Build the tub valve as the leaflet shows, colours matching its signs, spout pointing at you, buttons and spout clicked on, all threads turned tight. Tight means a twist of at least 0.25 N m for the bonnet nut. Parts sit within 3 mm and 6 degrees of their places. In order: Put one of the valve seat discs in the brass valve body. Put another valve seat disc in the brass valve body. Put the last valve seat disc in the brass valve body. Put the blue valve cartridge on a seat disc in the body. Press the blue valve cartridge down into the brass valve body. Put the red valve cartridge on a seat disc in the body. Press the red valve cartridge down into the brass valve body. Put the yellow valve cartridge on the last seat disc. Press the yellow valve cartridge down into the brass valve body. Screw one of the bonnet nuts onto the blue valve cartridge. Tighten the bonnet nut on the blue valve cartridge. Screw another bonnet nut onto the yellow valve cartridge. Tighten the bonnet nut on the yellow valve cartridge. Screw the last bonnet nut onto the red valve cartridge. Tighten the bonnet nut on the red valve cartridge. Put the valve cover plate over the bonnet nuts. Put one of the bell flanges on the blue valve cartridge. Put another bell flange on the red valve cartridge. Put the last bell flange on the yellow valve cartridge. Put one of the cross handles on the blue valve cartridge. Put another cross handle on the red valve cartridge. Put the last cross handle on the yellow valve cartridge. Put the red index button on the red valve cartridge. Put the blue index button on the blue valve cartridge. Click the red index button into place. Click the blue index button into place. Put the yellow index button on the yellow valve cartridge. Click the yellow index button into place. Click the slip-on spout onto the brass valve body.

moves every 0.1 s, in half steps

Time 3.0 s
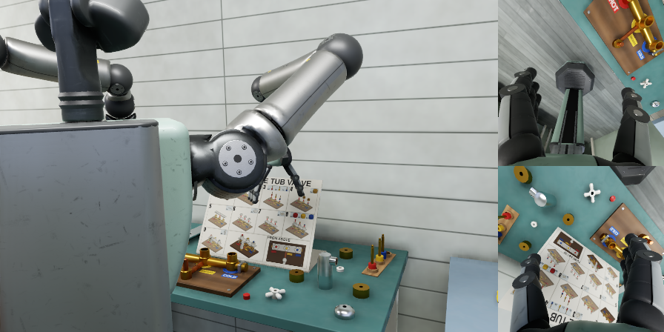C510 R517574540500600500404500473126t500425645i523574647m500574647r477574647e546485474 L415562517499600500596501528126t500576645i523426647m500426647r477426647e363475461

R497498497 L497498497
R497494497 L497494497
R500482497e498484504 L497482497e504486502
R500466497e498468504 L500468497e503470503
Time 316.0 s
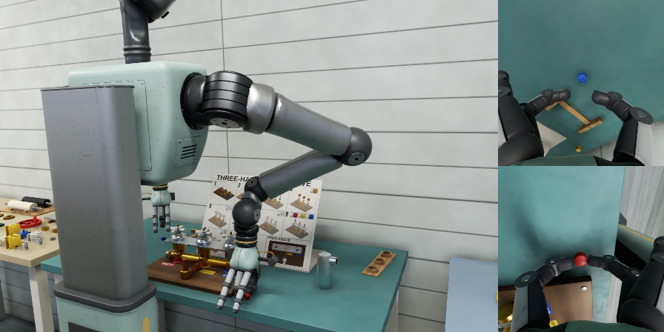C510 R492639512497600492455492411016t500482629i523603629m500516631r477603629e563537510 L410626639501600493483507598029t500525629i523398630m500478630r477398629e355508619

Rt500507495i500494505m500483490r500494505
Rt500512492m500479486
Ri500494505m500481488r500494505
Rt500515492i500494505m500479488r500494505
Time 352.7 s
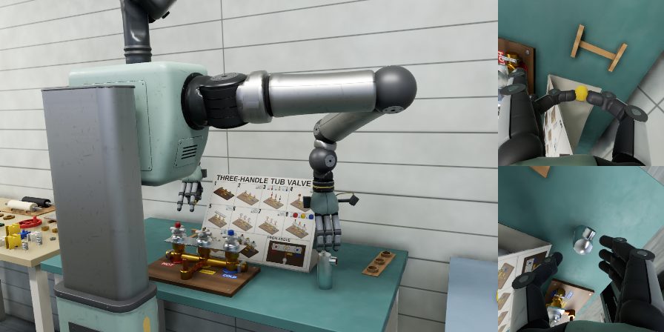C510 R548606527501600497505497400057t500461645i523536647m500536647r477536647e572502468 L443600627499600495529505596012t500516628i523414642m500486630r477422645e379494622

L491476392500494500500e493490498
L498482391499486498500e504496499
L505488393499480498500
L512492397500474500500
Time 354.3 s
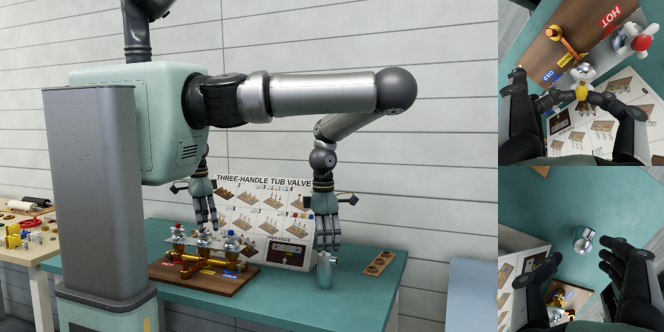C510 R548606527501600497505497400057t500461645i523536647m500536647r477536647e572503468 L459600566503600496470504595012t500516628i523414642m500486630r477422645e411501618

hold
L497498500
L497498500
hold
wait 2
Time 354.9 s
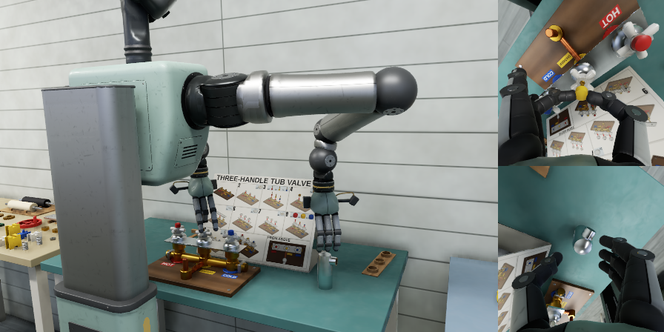C510 R548606527501600497505497400057t500461645i523536647m500536647r477536647e572503468 L459600566503600496470504595012t500516628i523414642m500486630r477422645e411501618

hold
L500500500
hold
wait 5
L497508500
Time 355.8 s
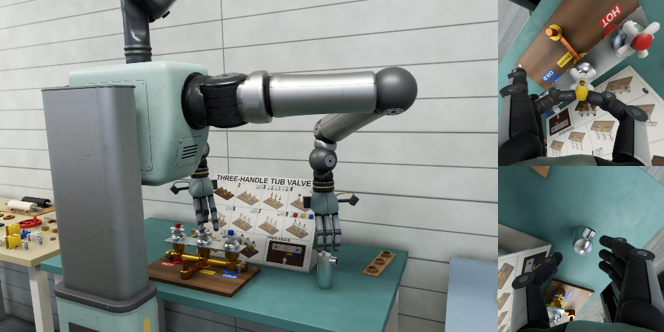C510 R548606527501600497505497400057t500461645i523536647m500536647r477536647e572503468 L459601566503600496470504595012t500516628i523414642m500486630r477422645e411501618

L497518500
L497518500
L497514500502500499500
L499508498
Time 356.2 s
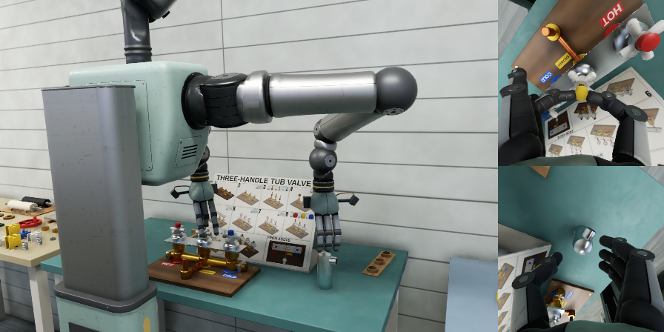C510 R549606527501600497505497400057t500461645i523536647m500536647r477536647e572503468 L459604566503600497470504595012t500516628i523414642m500486630r477422645e411504618

L499504498
L499504498
L497506500
L497508500
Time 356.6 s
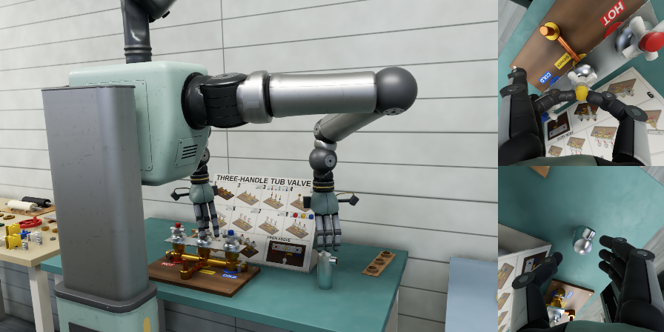C510 R549606527501600497505497400057t500461645i523536647m500536647r477536647e572503468 L459606566503600497471504595012t500516628i523414642m500486630r477422645e412505618

L497506500
hold
hold
hold
Lt500495497m500510496
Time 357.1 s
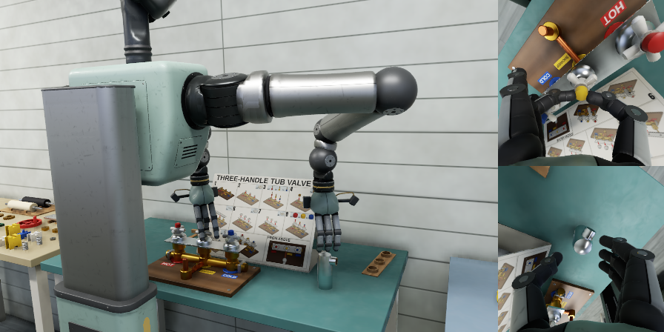C510 R548606527501600497505497400057t500461645i523536647m500536647r477536647e572503468 L459607566503600497470504595012t500516628i523414642m500486630r477422645e412506618

Lt500499500m500501500
Lt500501500m500500499
Lm500500499
Lt500501500m500500499
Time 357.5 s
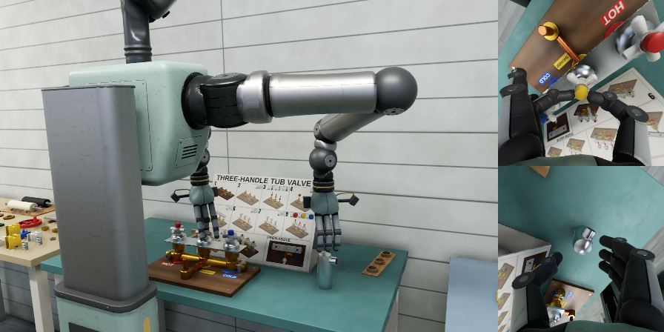C510 R548606527501600497505497400057t500461645i523536647m500536647r477536647e572503468 L459607566503600497470504595016t500518628i523414642m500484630r477422645e412506618

Lt500501499
Lt500505499m500497499
Lm500496499
hold
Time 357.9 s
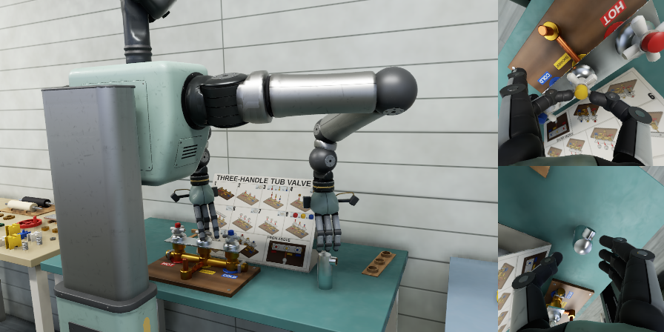C510 R548606527501600497505497400057t500461645i523536647m500536647r477536647e572503468 L459607566503600497470504595023t500521628i523414642m500481629r477422645e412505618

Lt500501501i500492495m500498501r500488494
L496490498498500501500t500495501i500484487m500503501r500475484
L493474501497500503500i500485488
L493472504t500495501m500505501
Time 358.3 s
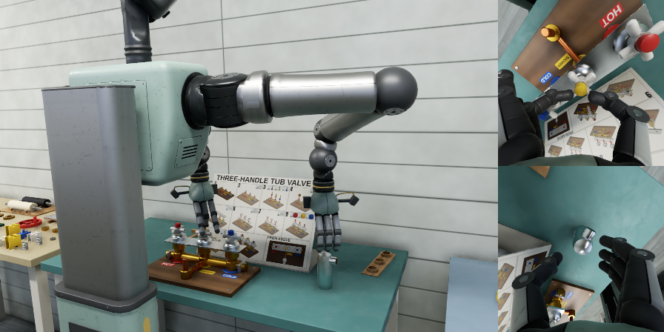C510 R549606527501600497505497400057t500461645i523536647m500536647r477536647e572503468 L459603566502600496470505595018t500519628i523400631m500483630r477400632e411504618

L496484501t500496500m500505500
Lt500497500m500505500
Lt500497500m500505500
Lt500497500m500505500
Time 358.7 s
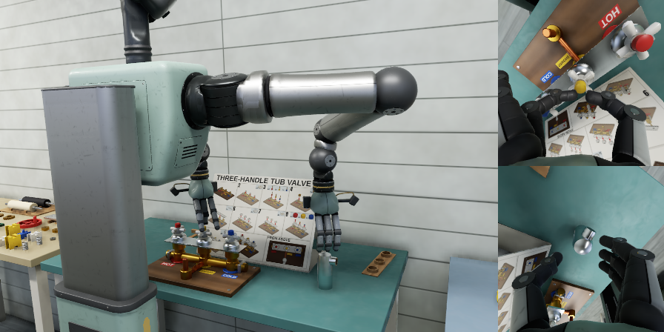C510 R549606527501600497505497400057t500461645i523536647m500536647r477536647e572503468 L459602567502600495470505595009t500515629i523398629m500488631r477398629e410503618

Lt500496500m500505500
Lt500496500m500505500
Lt500496500m500505500
Lt500496500m500504500
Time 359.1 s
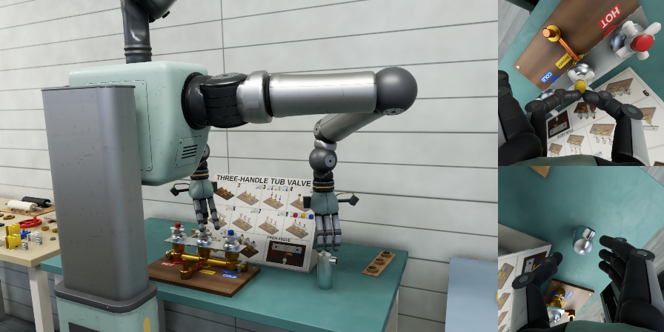C510 R548606527501600497505497400057t500461645i523536647m500536647r477536647e572503468 L459602567502600495470505595000t500511629i523398629m500494631r477398629e410503618

Lt500496500
L497504500t500495500
L497510500t500499499m500504498
L497518500t500498498i500504503m500505497r500502502
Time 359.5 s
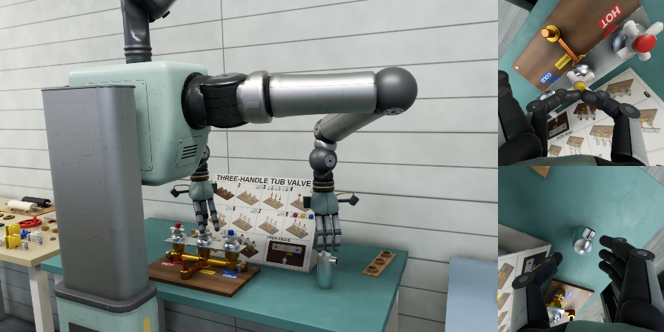C510 R548606527501600497505497400057t500461645i523536647m500536647r477536647e572503468 L458604567502600495470505595000t500509629i523398629m500495631r477398629e410503618

L497524500i500505504r500504503
L496526498t500497498m500507496r500504504
L494530500t500492496i500504503m500515492r500504503
L496534501498500501500t500487493i500505504m500522486r500506505e506516498
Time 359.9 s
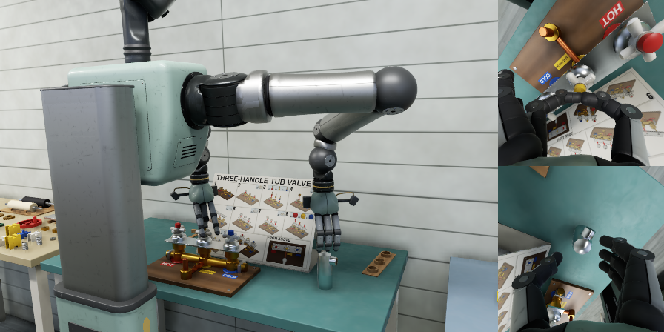C510 R548606527501600497505497400057t500461645i523536647m500536647r477536647e572503468 L459606567502600495471505595000t500508624i523403634m500496626r477403634e410505618

L494532500t500488495i500507505m500521489r500506505e503514500
L494532500t500488496i500507504r500506505e504520499
Li500507504r500505503e504522499
Li500507504r500504502
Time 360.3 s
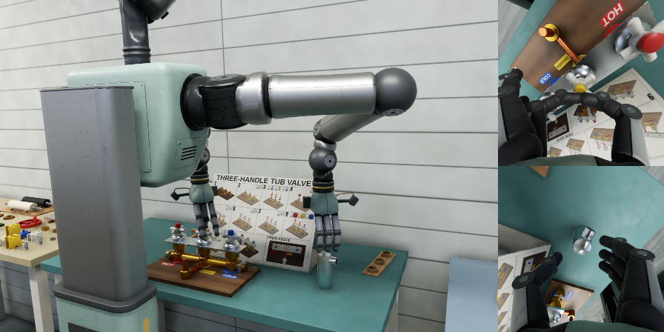C510 R548606527501600497505497400057t500461645i523536647m500536647r477536647e572504468 L459606567502600495471506595000t500508624i523412639m500495625r477410639e410505618

Lr500503502
Li500504503r500506504
Li500504503r500506504
Li500505503r500503502
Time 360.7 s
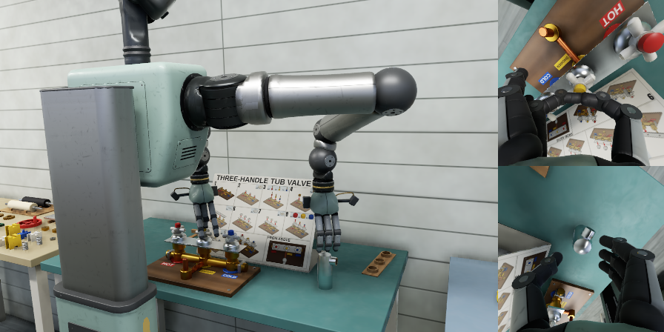C510 R548606527501600497505497400057t500461645i523536647m500536647r477536647e572504468 L459606567502600495471506595000t500508624i523417642m500495625r477415643e410505618

Li500506503
hold
hold
Lr500499499
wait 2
R501498502 Lr500502501
hold
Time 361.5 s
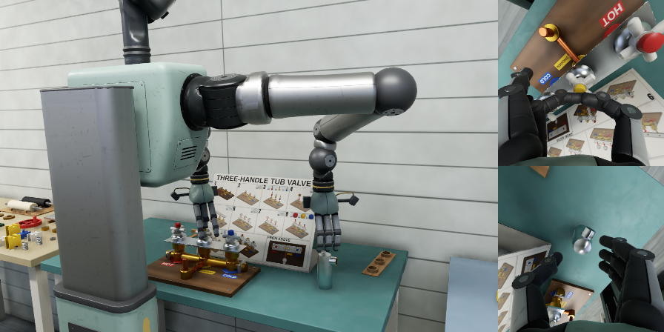C510 R549606527501600497505497400057t500461645i523536647m500536647r477536647e572504468 L459606567502600495471506595000t500508624i523422645m500495625r477415642e410505618

R498498501
Lr500503501
hold
hold
Lr500503501
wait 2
R499518498 L494520500t500490498m500519493r500502501
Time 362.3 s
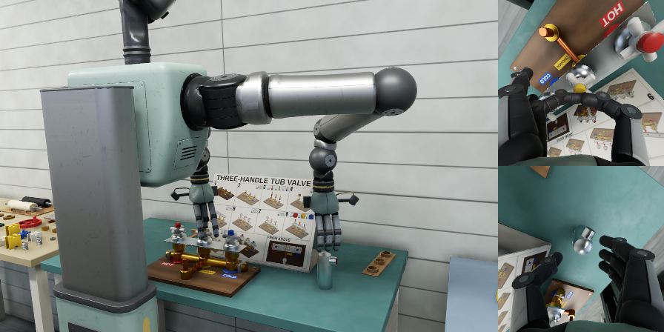C510 R549606527501600498505498400057t500461645i523536647m500536647r477536647e572504468 L459606567502600495471506595000t500508624i523422645m500495625r477421644e410505618

R497540497500502500500 L494508500t500491498m500518494
R496558495500504500500 L494498500t500496500i500494497m500510497r500495498
R495566497500506500500e500528518 L494488500t500500502i500486492m500502501r500484491
R496570498500506500500e501534523 L496474501t500507502i500479487m500490502r500482489
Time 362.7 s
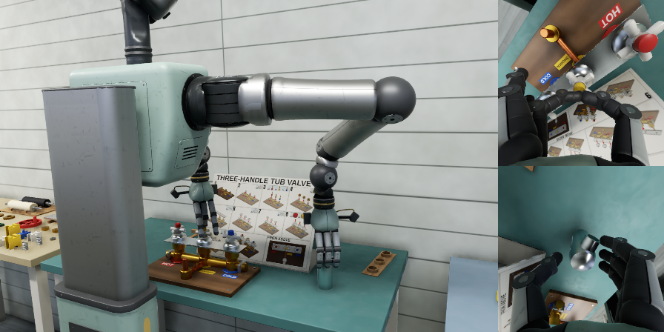C510 R548620526501600497501497400057t500461645i523537647m500536647r477536647e573508471 L458604567501600495470505595000t500509628i523413640m500495629r477413640e410503618

R496570498502506499500 L495462504t500511502m500486502r500483489
R497562500 L487458522t500513501i500489491m500485501r500488491
R499550498t500502500i500498500m500498500r500498500e499528514 L477458544503500500500t500514502i500495495m500486501
R497536500t500505500i500495500m500495500r500495500 L468462564t500513501i500497497m500487500
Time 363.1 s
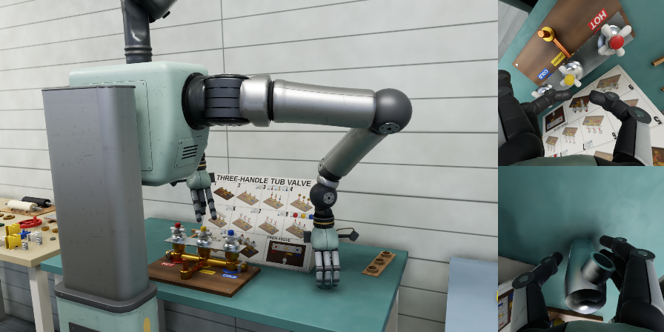C510 R548633526501600497499497400056t500462645i523536647m500536647r477536647e573514476 L455595574502600496471504595026t500522629i523399630m500478631r477398630e404497620

R497526497t500509500i500492500m500491500r500491500 L463464577504500502500t500513501m500488500
R497512500t500511500i500489500m500489500r500489500 L462466581504500502500t500513504m500488504e429466506
Ri500493500m500493500r500493500 L462466581504500502500t500513508m500488509e431446499
Rt500504499i500498499m500499499r500499499 L463468580504500502500t500512512m500488513e435450495
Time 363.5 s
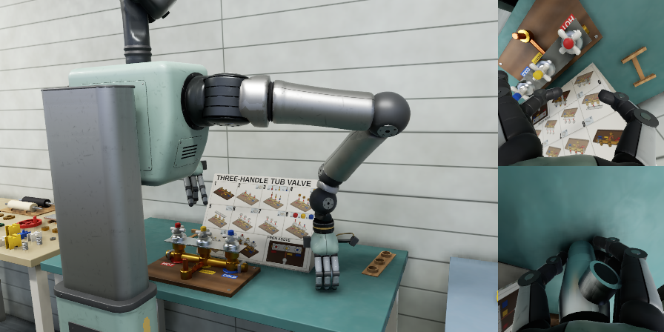C510 R548635526501600497499497400038t500472645i523526647m500527647r477526647e573516476 L447587591501600498470502595056t500537635i523397629m500463637r477397629e387487621

Rt500506498i500499499m500498499r500499499 L465470578504500502500t500511512m500489512e438470496
Rt500510496i500497498m500495498r500496498 L468476573504500502500t500511508m500490507e442482497
Rt500510497i500496499 L472480562t500511504m500490503
Rt500511497i500494499m500491498r500493499 L475484548503500500500
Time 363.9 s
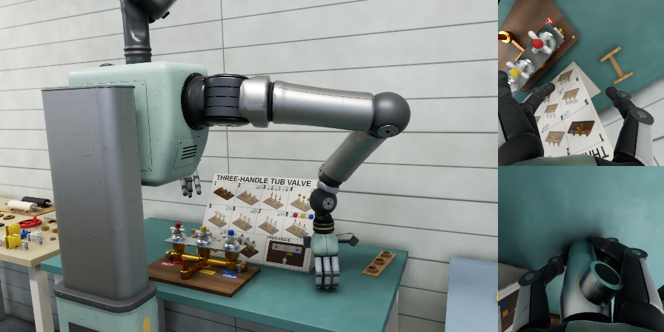C510 R548635526501600497499497400035t500475644i523524645m500528646r477523645e573516476 L441582606500600500470500596084t500551645i523397629m500450647r477397629e375482620

Ri500495500m500489498 L483486536503500500500
Rt500510497m500488498 L489492518t500502500
Rt500511497m500487498r500498500
Rr500498500 L497500500t500501500
Rm500487497
